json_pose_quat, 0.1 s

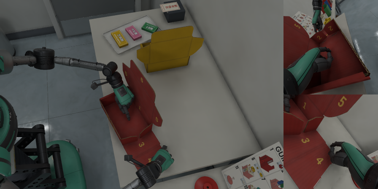R 638 -259 782, 12 8 -99, 82 55 14, 0, tips 32 78 94, 29 110 121, 5 40 64, -10 37 59, -22 38 55. L 563 47 788, 1 -2 -100, -30 95 -3, 0, tips 33 -78 95, 29 -111 121, 6 -40 64, -10 -37 58, -22 -38 55. Base. Camera 450 -546 1842, 18 51 -84, 94 -33 0
{"right": {"position": [0.638, -0.259, 0.782], "rotation": [0.036, 0.468, 0.881, 0.063], "gripper": 0.000, "thumb": [0.032, 0.078, 0.094], "index": [0.029, 0.110, 0.121], "middle": [0.005, 0.040, 0.064], "ring": [-0.010, 0.037, 0.059], "little": [-0.022, 0.038, 0.055]}, "left": {"position": [0.563, 0.047, 0.788], "rotation": [0.003, -0.151, 0.988, -0.013], "gripper": 0.000, "thumb": [0.033, -0.078, 0.095], "index": [0.029, -0.111, 0.121], "middle": [0.006, -0.040, 0.064], "ring": [-0.010, -0.037, 0.058], "little": [-0.022, -0.038, 0.055]}, "base": [0.000, 0.000, 0.000]}

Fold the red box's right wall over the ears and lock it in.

{"right": {"position": [0.636, -0.260, 0.780], "ring": [-0.010, 0.037, 0.058], "little": [-0.021, 0.037, 0.055]}, "left": {"position": [0.563, 0.049, 0.783], "rotation": [0.002, -0.151, 0.989, -0.002], "thumb": [0.033, -0.078, 0.094], "index": [0.028, -0.102, 0.124], "little": [-0.021, -0.037, 0.055]}}
